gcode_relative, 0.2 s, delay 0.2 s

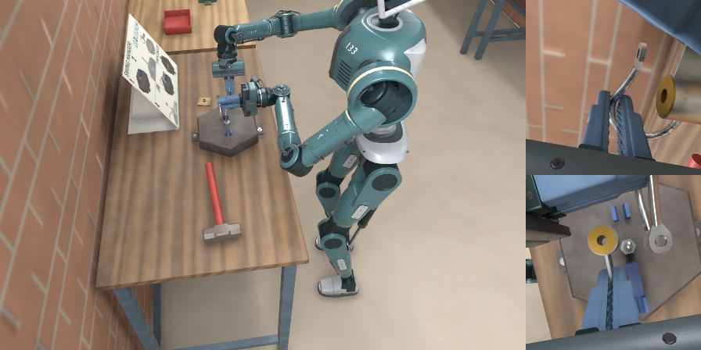R 494 -88 160, -5 34 -94, 98 18 1, 2. L 516 -4 192, 97 23 0, -1 5 -100, 9. Base. Camera 334 1164 1138, 2 -67 -75, -100 -3 0

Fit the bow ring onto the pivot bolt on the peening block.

T1 G91 G1 X7.4 Y-1.5 Z-1.4 A0.0 B0.0 C0.0 S0.0
T2 G91 G1 X-7.1 Y-0.2 Z-2.1 A0.0 B0.0 C0.0 S0.2
